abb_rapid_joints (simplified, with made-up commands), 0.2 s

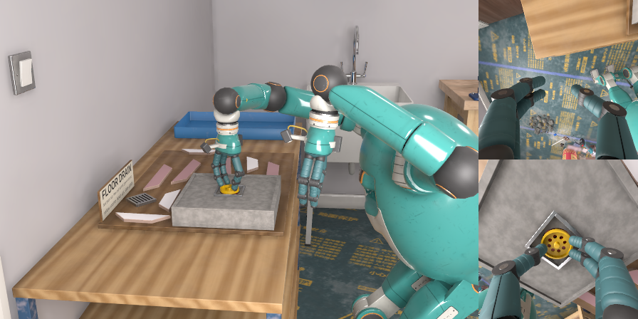R joints 130 36 -74 74 -78 98 -58, 547 16 88, 0 0 -100, 59 -81 0, 33, tips 0 -26 145, 12 24 146, -12 24 146. L joints 127 115 -60 119 -66 111 -74, 368 399 199, 13 8 -99, -38 -92 -12, 39, tips 0 29 145, 12 -28 147, -12 -28 147. Torso joints 346. Base. Camera 526 1459 628, -1 -95 -31, -100 1 -2
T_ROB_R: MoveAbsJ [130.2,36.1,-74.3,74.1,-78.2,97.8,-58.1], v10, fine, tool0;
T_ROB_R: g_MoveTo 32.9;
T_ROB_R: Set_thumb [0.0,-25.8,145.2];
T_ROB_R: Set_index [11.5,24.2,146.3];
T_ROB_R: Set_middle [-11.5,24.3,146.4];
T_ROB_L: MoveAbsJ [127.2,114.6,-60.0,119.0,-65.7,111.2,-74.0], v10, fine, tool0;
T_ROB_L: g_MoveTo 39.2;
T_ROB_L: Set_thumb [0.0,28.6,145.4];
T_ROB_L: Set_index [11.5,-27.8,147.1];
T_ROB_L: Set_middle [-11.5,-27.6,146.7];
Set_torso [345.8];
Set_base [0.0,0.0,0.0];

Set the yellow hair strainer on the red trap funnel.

T_ROB_R: MoveAbsJ [130.1,36.1,-74.3,74.4,-78.3,97.7,-57.9], v10, fine, tool0;
T_ROB_R: g_MoveTo 18.0;
T_ROB_R: Set_thumb [0.0,-16.8,142.7];
T_ROB_R: Set_index [11.5,17.7,144.8];
T_ROB_R: Set_middle [-11.5,17.8,144.9];
T_ROB_L: g_MoveTo 39.3;
T_ROB_L: Set_thumb [0.0,29.2,146.1];
T_ROB_L: Set_index [11.5,-27.4,146.3];
T_ROB_L: Set_middle [-11.5,-28.2,146.7];
Set_base [0.1,-0.2,0.0];
